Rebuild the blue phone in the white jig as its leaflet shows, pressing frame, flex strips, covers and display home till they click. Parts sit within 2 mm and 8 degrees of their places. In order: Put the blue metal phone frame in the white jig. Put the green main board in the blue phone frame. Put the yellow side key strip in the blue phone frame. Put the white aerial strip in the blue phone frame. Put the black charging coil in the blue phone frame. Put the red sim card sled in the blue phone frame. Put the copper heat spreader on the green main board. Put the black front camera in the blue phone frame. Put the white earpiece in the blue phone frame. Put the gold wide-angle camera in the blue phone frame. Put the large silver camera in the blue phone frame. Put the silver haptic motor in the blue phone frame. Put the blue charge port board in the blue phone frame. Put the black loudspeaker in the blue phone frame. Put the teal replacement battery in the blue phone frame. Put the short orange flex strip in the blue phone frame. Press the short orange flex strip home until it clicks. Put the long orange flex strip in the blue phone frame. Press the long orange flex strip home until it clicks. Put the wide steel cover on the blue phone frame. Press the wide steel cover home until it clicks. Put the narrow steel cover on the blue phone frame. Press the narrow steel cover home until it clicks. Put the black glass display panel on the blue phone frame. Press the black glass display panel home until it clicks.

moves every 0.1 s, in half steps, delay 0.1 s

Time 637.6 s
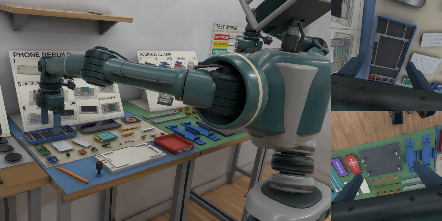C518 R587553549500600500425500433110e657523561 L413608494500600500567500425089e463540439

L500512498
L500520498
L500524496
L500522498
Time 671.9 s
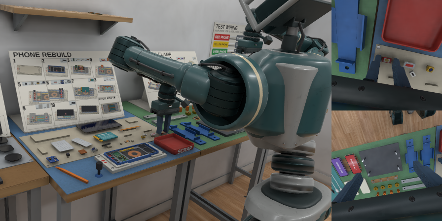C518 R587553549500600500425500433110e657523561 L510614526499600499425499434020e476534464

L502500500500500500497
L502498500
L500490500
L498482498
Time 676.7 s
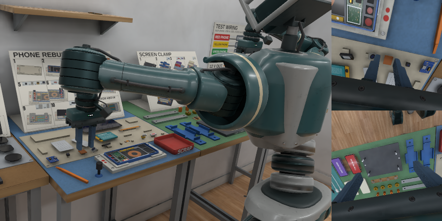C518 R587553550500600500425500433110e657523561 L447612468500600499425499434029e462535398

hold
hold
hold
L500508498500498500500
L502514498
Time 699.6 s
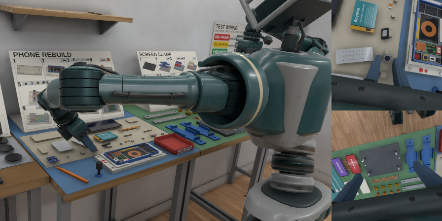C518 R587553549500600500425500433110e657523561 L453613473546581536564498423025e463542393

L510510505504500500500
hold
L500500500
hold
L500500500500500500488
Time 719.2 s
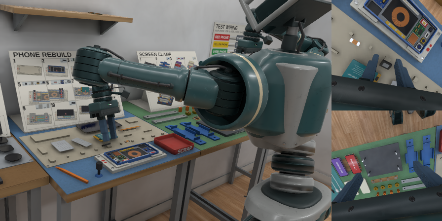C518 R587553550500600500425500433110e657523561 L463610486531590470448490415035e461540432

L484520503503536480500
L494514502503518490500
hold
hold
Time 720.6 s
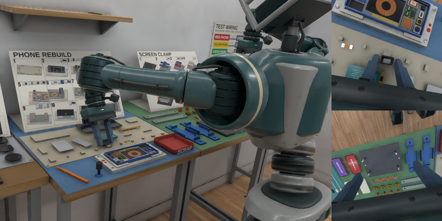C518 R587553549500600500425500433110e657523561 L462614486535587466433497426028e462544436

hold
L500494502
L498486504500500500497
L506478504
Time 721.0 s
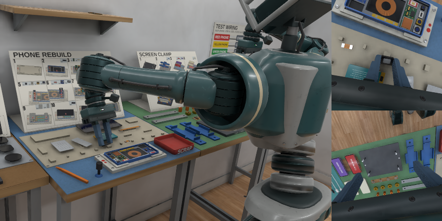C518 R587553549500600500425500433110e657523561 L462613486535587466433497426025e462543436

L522472502502500502500e499476488
L546476499509502509500
L570486499522508522500
L586496498534512531500
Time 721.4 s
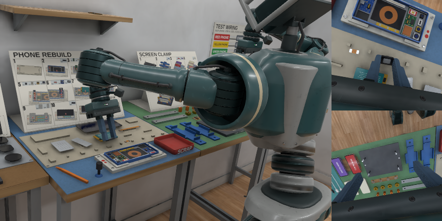C518 R587553550500600500425500433110e657523561 L468609487530590469433497426025e461538430

L596498499540512535500
L596500497538512533500
L580504498528510526500
L556508498519506517500
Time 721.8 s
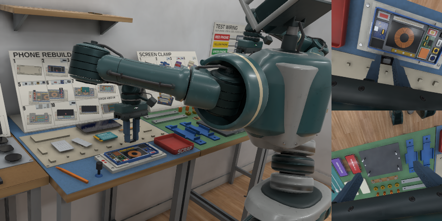C518 R587553549500600500425500433110e657523561 L487609486503600493427498432025e460535422

L528510500
L508510499502502500500
hold
hold
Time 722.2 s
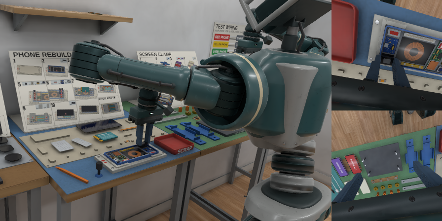C518 R587553549500600500425500433110e657523561 L492611486498600499425498434025e460535423

L500500500
hold
L500500500500500500504
hold
hold
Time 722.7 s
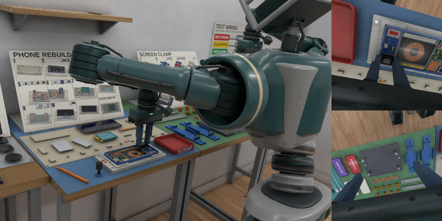C518 R587553549500600500425500433110e657523561 L492611486498600499425498434029e460535423

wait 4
L500490500
L498482502500500500540
L483486509500500500540e502484500
L463496517500498500540e500492498
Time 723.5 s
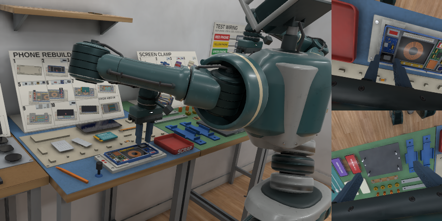C518 R587553549500600500425500433110e657523561 L492609487498600499425498434037e460533423

L440500526500498500540
L423500533500496500500
L415500536
L413500538500496500500
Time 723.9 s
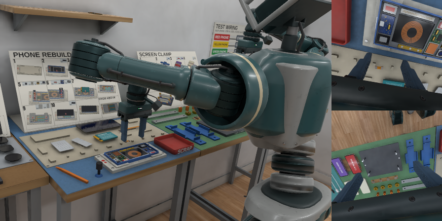C518 R587553549500600500425500433110e657523561 L479608492499600499427498432073e460534423

L415502538
L423506535500496500500
L442514524
L465522513
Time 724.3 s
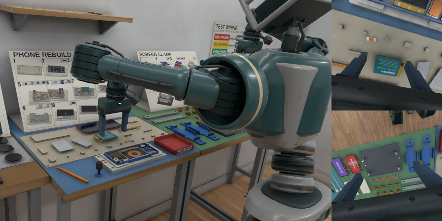C518 R587553549500600500425500433110e657523561 L462609500500600498428499430082e460537428

L485516507
hold
L500500500
hold
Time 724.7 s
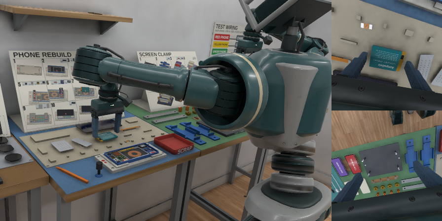C518 R587553549500600500425500433110e657523561 L459612501499600499428499430082e460538429

hold
hold
L500510500e500498500
L500518500e502500506
L500516500
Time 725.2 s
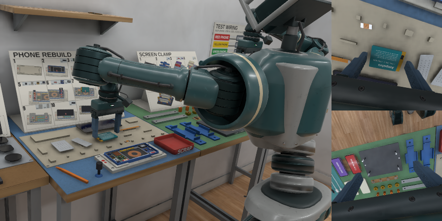C518 R587552549500600500425500433110e657523561 L459613501499600499429499430082e461537430

hold
hold
L500500498
L500502500500500500488
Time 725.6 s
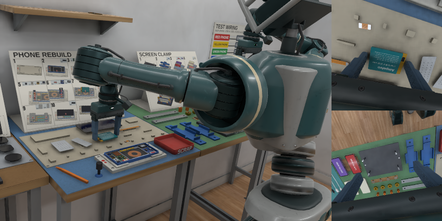C518 R587552549500600500426500433110e657524561 L459614501499600499429498430082e461538430

hold
L500500500
hold
L500498500
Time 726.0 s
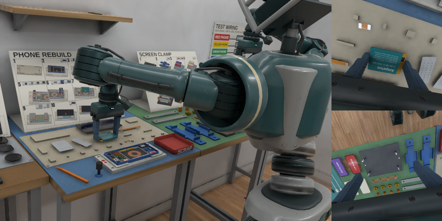C518 R587553549500600500425500433110e657524561 L459614501499600499428498430072e461538430

L500490500500500500497
L502480498
L511474489
L526476474
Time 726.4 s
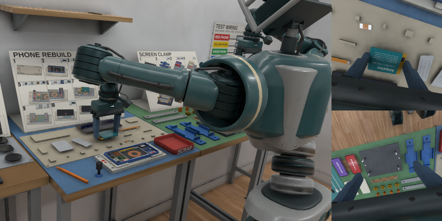C518 R587553550500600500425500433110e657524561 L460611500499600499428499430072e461536428

L543484455
L561494438500502500500
L567500429500504500500
L571500427500504500500e502494446
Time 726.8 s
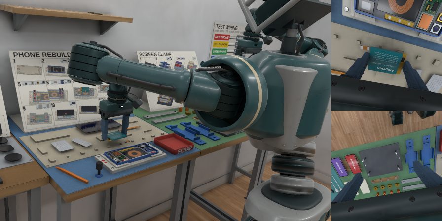C518 R587553549500600500425500433110e657524561 L471609488498600499427498431072e460535417

L569500429498504500500
L567500433498504500500
L554506446
L539512461500502498500
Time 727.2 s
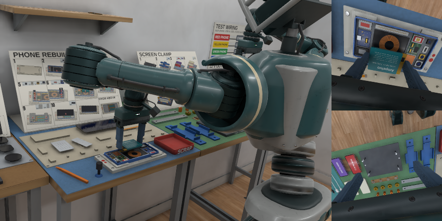C518 R587553549500600500425500433110e657524561 L485610475498600499426497433072e461535407

L520514479
L507512492
L500508500498500500500
hold
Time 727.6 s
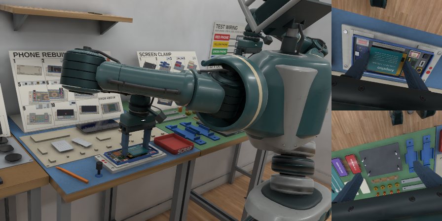C518 R587553549500600500425500433110e657524561 L487612472498600499425498433072e461537406

hold
hold
L500500500500500500504
hold
hold
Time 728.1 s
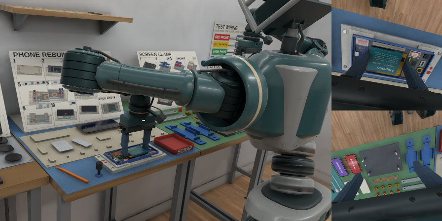C518 R587553549500600500425500433110e657524561 L487612472498600498425497433076e461537406

hold
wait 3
L500490500
L500482502500500500460
L497484508500498500460
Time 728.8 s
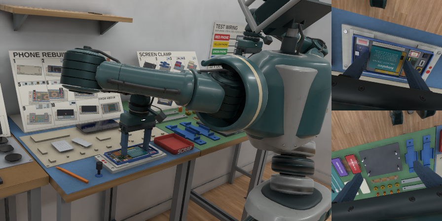C518 R587553549500600500425500433110e657524561 L487610472498600498425498433071e461536406

L493492518500490500460
L490498529500462500460
L487500537500434500465e497492536
L485500545500420500500e497490540
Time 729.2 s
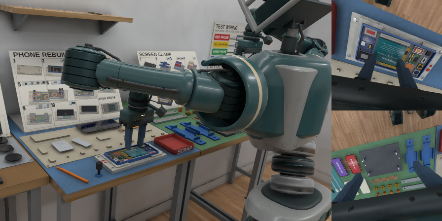C518 R587553549500600500425500433110e657524561 L485609478499600498445498417035e460535411

L482500553502416500500e499494546
L482500555502416500500
L482500557502416500500
L482502555500416500500
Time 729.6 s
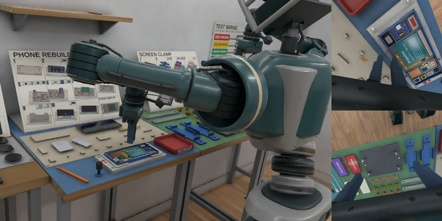C518 R587553549500600500425500433110e657524561 L481609489499600498503499400018e460534421

L482504553500416500500
L485510543502416500500e505500540
L487514535502418500500
L492514522500434500500
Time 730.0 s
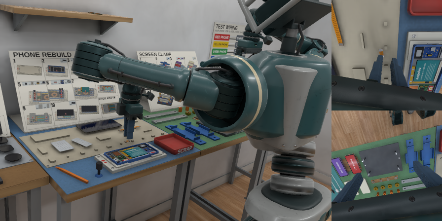C518 R587553550500600500425500433110e657524561 L478611498500600499560499420018e461535429

L497514512500456500500
L498510504502478502500
hold
L500500498500500500500
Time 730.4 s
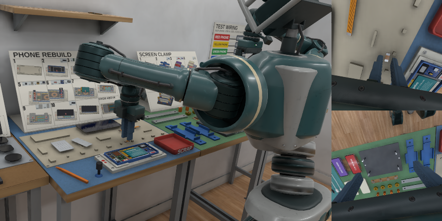C518 R587553549500600500425500433110e657524561 L478613500499600499575500434018e461536431

hold
L500500500
L500502500
L500512500
L500522500
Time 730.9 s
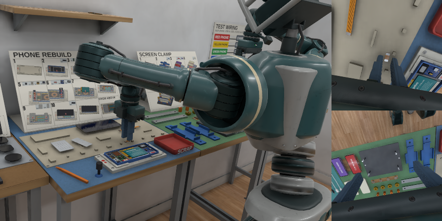C518 R587553549500600500425500433110e657524561 L478614500500600499575500434018e461536431

L500518500
hold
hold
L500500500500500500490
hold
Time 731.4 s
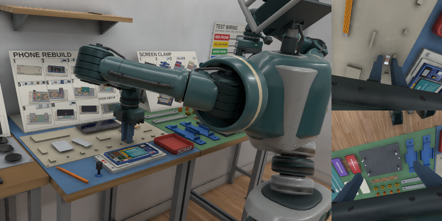C518 R587553549500600500425500433110e657524561 L478616500499600499575500434018e461537431

hold
hold
L500498500
L500490500500500500497
L500480498500500500506
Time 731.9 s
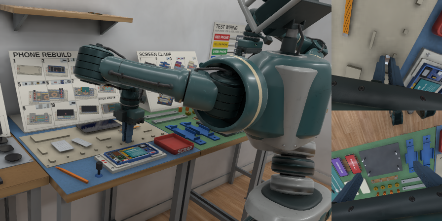C518 R587553550500600500425500433110e657524561 L478616500499600499575500434008e461537431

L501472488
L502470472500502500500
L504478446500504500500
L508488422500508500500
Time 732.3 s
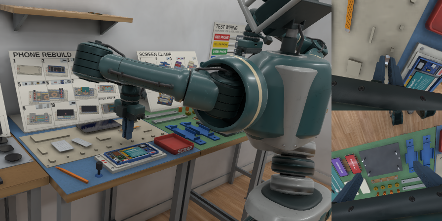C518 R587553550500600500425500433110e657524561 L478610496499600499574500433008e460535424

L509494406498510500500
L509498404498510500500e505498410
L509500406498508500500
L509502410500508500500
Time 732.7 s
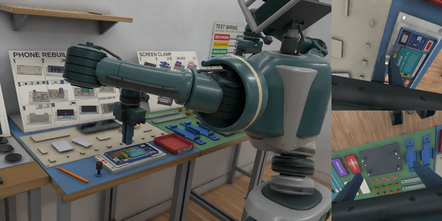C518 R587553549500600500425500433110e657524561 L480609476499600499570500428008e461535405

L507506428500508500500
L506510450
L502512474498502500500
L501510492
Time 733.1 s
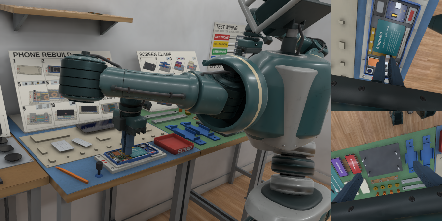C518 R587553549500600500425500433110e657524561 L481611463499600499567500425008e464538392

L500506500
hold
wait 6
L500502500
hold
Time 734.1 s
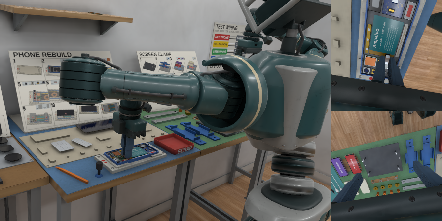C518 R587553549500600500425500433110e657524561 L481612463499600499566500425008e464538393

hold
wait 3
L500500500500500500510
L500500500500500500503
hold
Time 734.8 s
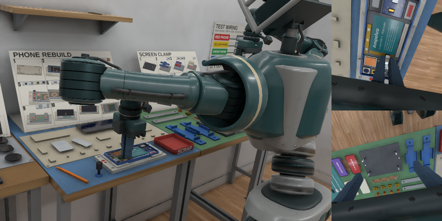C518 R587553549500600500425500433110e657524561 L481612463499600499566500425012e464538393

hold
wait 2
L500494500
L500490500500500500488
L502494502
